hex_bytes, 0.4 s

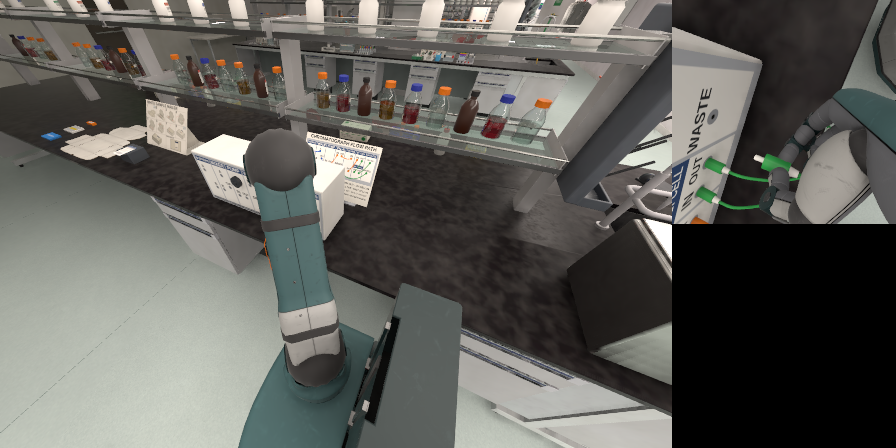R -162 658 606, -49 36 80, 42 90 -14, 1, tips 18 35 106, 18 56 108, 7 45 63. Base. Head -66 46. Camera 1595, 0 72 70, 100 0 0

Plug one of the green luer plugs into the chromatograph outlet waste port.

8D895C93E6CB7F687FFFF800800800800800800800800800800800800800800
